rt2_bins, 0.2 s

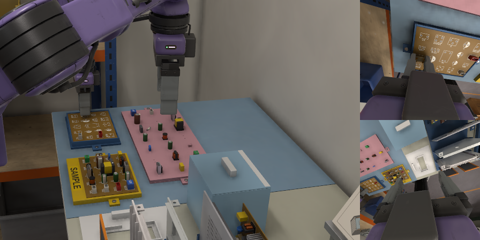R 413 -240 1115, 0 0 -100, -28 -96 0, 94. L 372 332 840, 0 0 -100, -9 -100 0, 24. Base. Camera 106 -1045 1484, 35 83 -44, 93 -36 4

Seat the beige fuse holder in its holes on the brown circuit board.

0 128 128 128 128 128 128 0 128 128 126 128 128 128 211 128 128 128
